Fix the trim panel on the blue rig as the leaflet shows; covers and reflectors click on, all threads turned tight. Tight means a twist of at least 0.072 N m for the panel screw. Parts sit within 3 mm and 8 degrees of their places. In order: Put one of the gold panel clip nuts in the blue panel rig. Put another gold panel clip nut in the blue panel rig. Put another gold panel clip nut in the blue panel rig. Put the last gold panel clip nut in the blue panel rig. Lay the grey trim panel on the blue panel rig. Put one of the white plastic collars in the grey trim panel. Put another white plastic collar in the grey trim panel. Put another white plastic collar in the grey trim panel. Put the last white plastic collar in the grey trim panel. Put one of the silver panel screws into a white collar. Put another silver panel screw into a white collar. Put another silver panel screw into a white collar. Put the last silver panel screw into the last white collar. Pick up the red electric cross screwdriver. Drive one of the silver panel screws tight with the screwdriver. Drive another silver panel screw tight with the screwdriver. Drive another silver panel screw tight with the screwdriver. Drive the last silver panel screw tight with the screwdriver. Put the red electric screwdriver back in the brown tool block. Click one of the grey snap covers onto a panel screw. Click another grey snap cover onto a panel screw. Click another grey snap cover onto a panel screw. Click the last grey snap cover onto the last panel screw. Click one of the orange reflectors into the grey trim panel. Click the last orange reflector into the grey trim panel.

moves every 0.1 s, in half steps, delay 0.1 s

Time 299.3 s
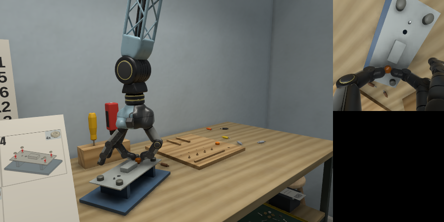C511 R476572431501600500400501510012t500480658i530608669m500515661r470608669e510395410

R500508500
hold
hold
hold
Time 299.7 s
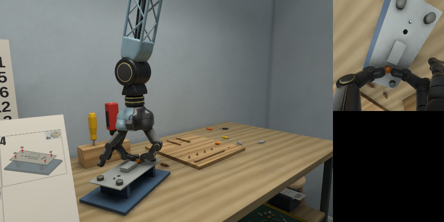C511 R476574431501600500400501510012t500480658i530608669m500515660r470608669e510396410

R502506501500498500500m500496497
R502512501
R502516501
R501518498
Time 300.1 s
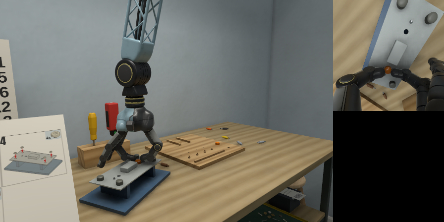C511 R476574431501600500400501509013t500480657i530608669m500515659r470608669e510397411

R501518498
R500518500
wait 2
R500510500
R500504500
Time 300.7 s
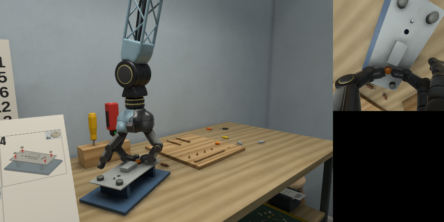C511 R476575431501600500400501509013t500479656i530608669m500516658r470608669e510397411

R502500501
R502496501
hold
R500498500
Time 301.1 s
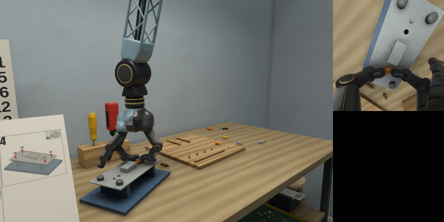C511 R476574431501600500400501509013t500480657i530608669m500516659r470608669e510397411

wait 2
Rt500501499m500498499
Rt500500499m500501500
Rt500499500
hold
Rt500498500i500503498m500503500r500503498
Rt500497500i500509494m500505500r500509494
Ri500511492r500512492
Ri500510492r500511492
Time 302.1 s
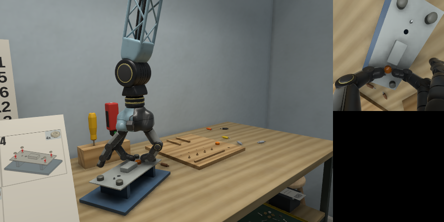C511 R476574431501600500400501509017t500478657i530612667m500518659r470612667e510396411

Ri500508494r500507494
hold
R500488500i500503498r500504496
R500464500t500500501
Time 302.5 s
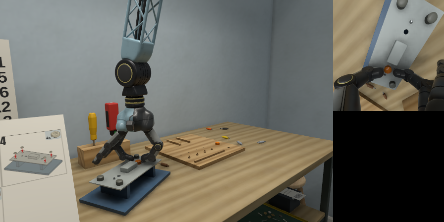C511 R476574431501600500400501509021t500476657i530624658m500521660r470620661e510396411

R511444510500502500500
R528436529500504500500
R553452552500508500500
R573476575498512499500
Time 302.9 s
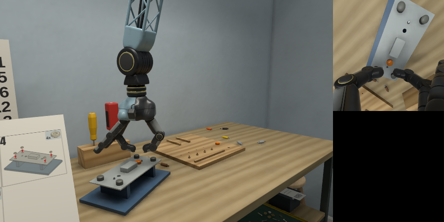C511 R479565434501600501401501510022t500476658i530625657m500521660r470621661e514387411

R587498588498516499500
R588504593500520500500
R589506591500522500500
R588504589500524500500
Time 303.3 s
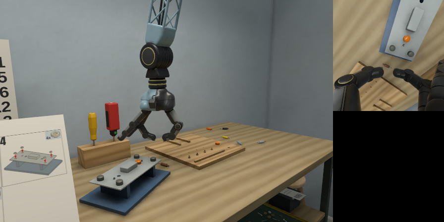C511 R495562451501600500402501521022t500476658i530625657m500521660r470621660e526384424

R589506591500526500500
R589506592500526500500
R589506591500526500500
R587504591500526500500
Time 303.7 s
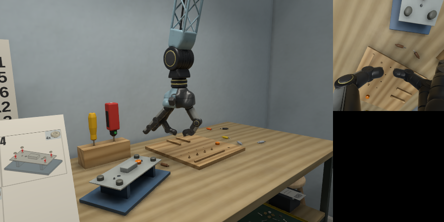C511 R513563469501600500408501538022t500476658i530625657m500521660r470621660e539386438

R589504591500526500500
R590504590500526500500
R589504591500524500500
R588506589500524500500
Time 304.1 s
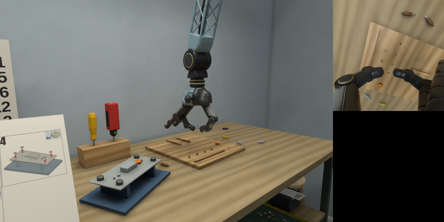C511 R532564488501600499417501555022t500476658i530625657m500521660r470621660e554388449

R587512588500522500500
R582520584502518501500
R565536564502514501500
R539556539502510501500
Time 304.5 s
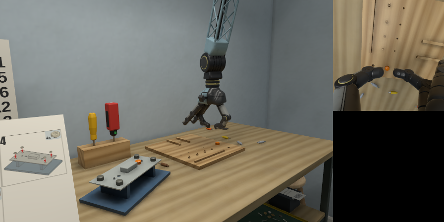C511 R550567506500600499426501567022t500476658i530625657m500521660r470621660e568394458

R516562517500506500500
R505554504
R500534500
hold
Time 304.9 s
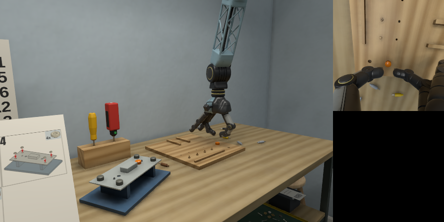C511 R555578512500600498430501571022t500476658i530625657m500521660r470621660e572406462

hold
R500500500
hold
hold
hold
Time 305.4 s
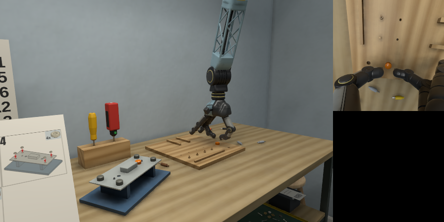C511 R555580512500600499430501571022t500476658i530625657m500521660r470621660e572408463

R498506499
R496512498502500501500
R496520498
R498520499
